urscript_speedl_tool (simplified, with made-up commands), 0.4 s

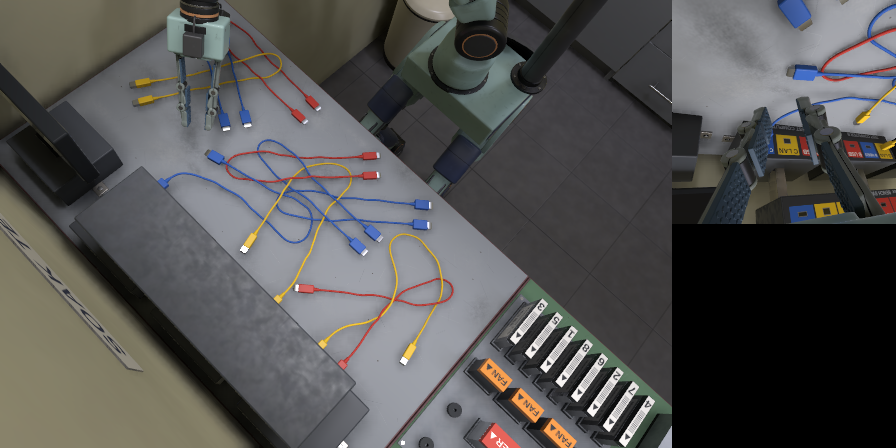R -162 871 504, -8 82 -57, 99 2 -11, 30. Base. Camera 1786, 11 94 32, 99 -12 0

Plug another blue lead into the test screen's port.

speedl(in_tool([0.106, 0.061, -0.073, -0.48, -0.01, -0.68]), a=5)
rq_move(200)
set_base([0.000, 0.000, 0.000])
